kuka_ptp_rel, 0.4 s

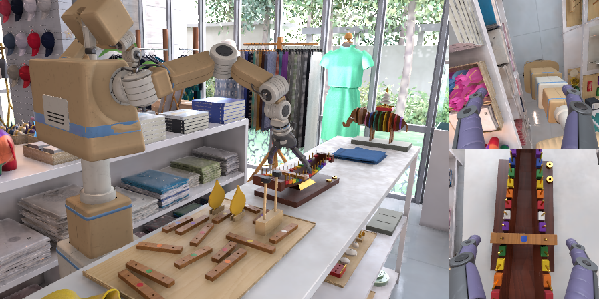R joints 109 9 120 83 61 -2 -95, 479 -516 110, 41 2 -91, 5 -100 0, 126, tips 0 -82 142, 0 80 143. L joints 130 35 -104 118 -84 33 -99, 332 240 255, 0 0 -100, 0 -100 0, 126, tips 0 75 146, 0 -74 147. Torso joints 565. Base. Camera -599 -1217 498, 70 67 -25, 69 -72 1

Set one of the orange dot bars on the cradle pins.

R: PTP_REL {A1 8.23, A2 -4.57, A3 -8.66, A4 16.68, A5 3.85, A6 2.57, A7 -2.16}
R: SET_index({index_x 0.0, index_y 1.1, index_z -1.0})
L: PTP_REL {A1 0.07, A2 -0.04, A3 0.02, A4 -0.07, A5 -0.05, A6 0.09, A7 -0.05}
